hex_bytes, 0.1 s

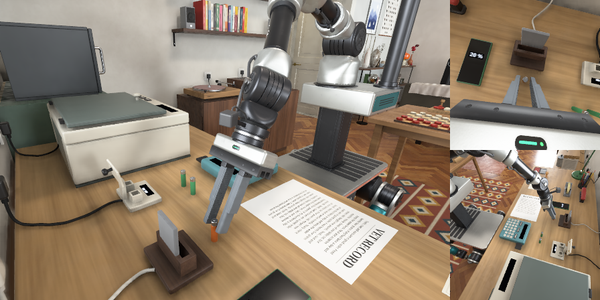R -10 315 383, -33 90 -30, -67 0 74, 27. Camera 358, 1 39 92, 100 -2 0

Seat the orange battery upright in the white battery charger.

800800800800800800FFF
